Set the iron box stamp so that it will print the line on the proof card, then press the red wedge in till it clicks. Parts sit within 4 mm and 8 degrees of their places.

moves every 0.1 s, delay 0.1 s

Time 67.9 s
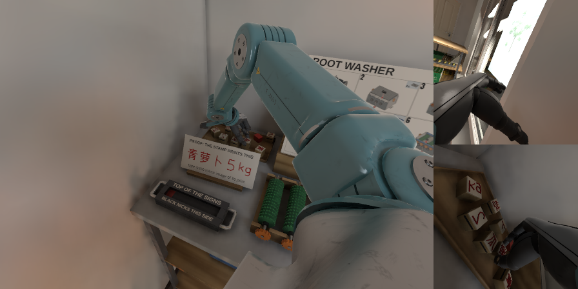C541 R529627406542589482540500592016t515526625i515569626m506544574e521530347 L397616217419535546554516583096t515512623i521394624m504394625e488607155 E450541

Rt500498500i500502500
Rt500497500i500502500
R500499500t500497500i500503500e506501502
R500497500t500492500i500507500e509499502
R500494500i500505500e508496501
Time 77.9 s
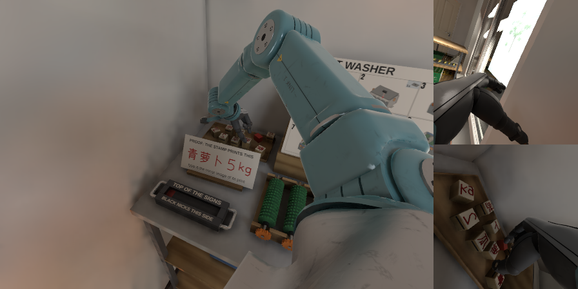C541 R529622405542589483539500592028t515517624i515577625m506544574e530527348 L397616217419535546554516583096t515512623i521394624m504394625e488607155 E450541

R500500500
hold
R500504500t500505500i500496500
R500512500
R500516500t500505500i500496500e489510500
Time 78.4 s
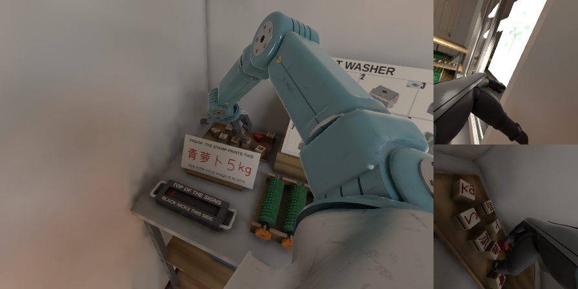C541 R529623405542589483539500592026t515519624i515575625m506544574e529529348 L397616217419535546554516583096t515512623i521394624m504394625e488607155 E450541

R500512500t500504500i500496500e479502496
R500505500t500504500e478499496
Rt500504500i500496500
Rt500504500i500496500
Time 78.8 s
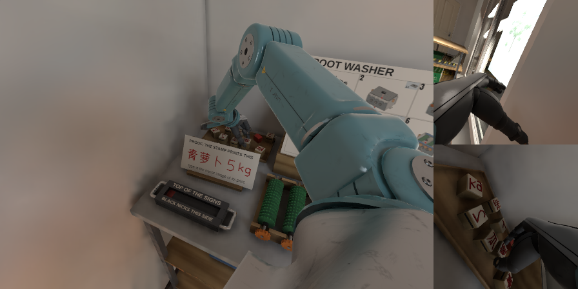C541 R529628405542589483539500592019t515524624i515571625m506544574e522530348 L397617217419535546554516583096t515512623i521394624m504394625e487607155 E450541

Rt500504500
R500500500t500504500i500496500
R500495500t500503499
R500488500t501510497i502490497m500500498e510490500
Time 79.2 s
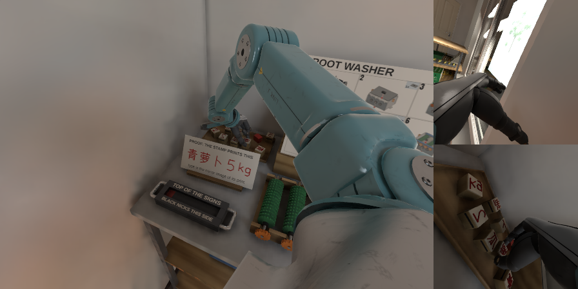C541 R529628405542589483539500592015t515526625i515569625m507544574e522530347 L397616217419535546554516583096t515512623i521394624m504394625e487607155 E450541

R500477499t502517495i503483495m500500497e519485501
R499467498t502518494i503482494m500500497e525480500
R496458493500505500500t501519495i502482495m500500497e524476497
R492451485500512500500t501518495m500500497e518475495
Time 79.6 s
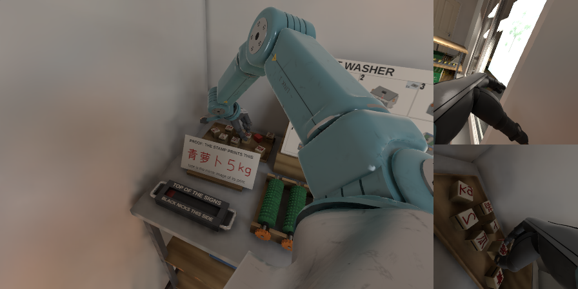C541 R529617405541589483539500592013t516528624i516567625m507544571e532521347 L397616217419535546554516583096t515512623i521394624m504394625e487607155 E450541

R486449477500519500500m500500497e512478494
R482454468500524500500m500500497e503482494
R479462460499527500500e499489496
R475469455499529500500m500500497e493491496
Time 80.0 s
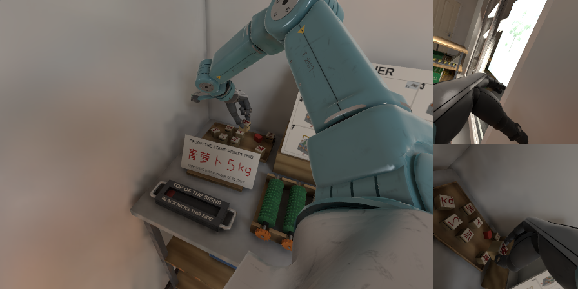C541 R524599396535590474560499580013t515528624i515567625m507544568e535514345 L397616217419535546554516583096t515512623i521394624m504394625e487607155 E450541

R474476452499531500500e488492496
R473483451499532500500
R473490450499532500500m500501498
R472497450499531500500
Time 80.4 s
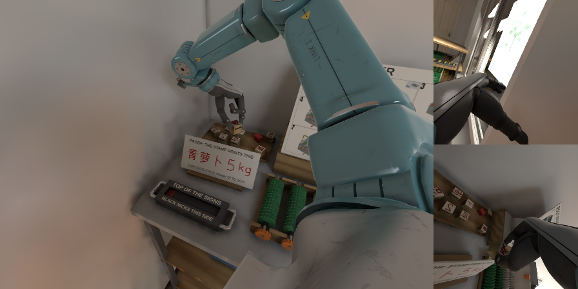C541 R513588376521590462588500548013t515528624i515567625m507544565e532510343 L397616217419535546554516583096t515512623i521394624m504394625e488607155 E450541

R473504450499531500500
R473510450499532500500
R474518451499532500500e495508503
R475527452499531500500e500518508
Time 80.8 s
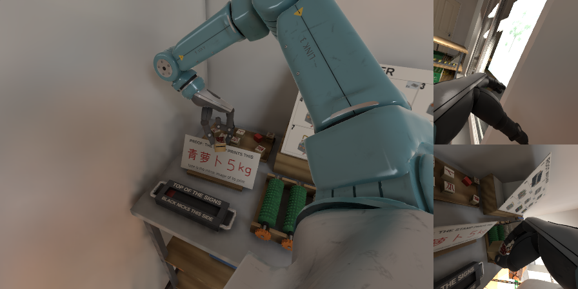C541 R501589355502590456600501506013t515528624i515567625m507545564e528509342 L397616217419535546554516583096t515512623i521394624m504394625e488607155 E450541

R478536458499528500500
R482543467499525501500
R487545477499519501500
R493542486499511500500
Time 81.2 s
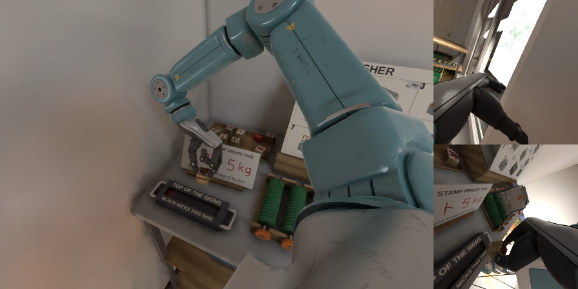C541 R491602338485590459594501467013t515528624i515567625m507545563e527516345 L397616217419535546554516583096t515512623i521394624m504394625e487607155 E450541

R497534494500505500500
R499525498
R500516499
R500507500
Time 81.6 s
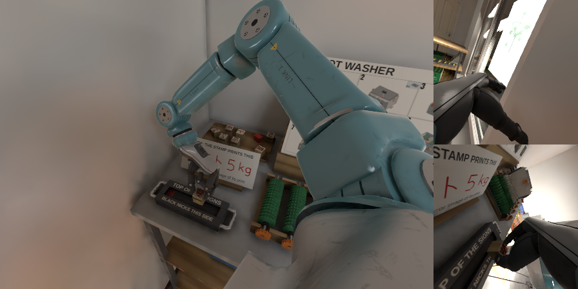C541 R489617334481590460590500457013t515528624i515567625m507545563e522525346 L397616217419535546554516583096t515512623i521394624m504394625e488607155 E450541

hold
hold
hold
R500501500
R501504500499501500500
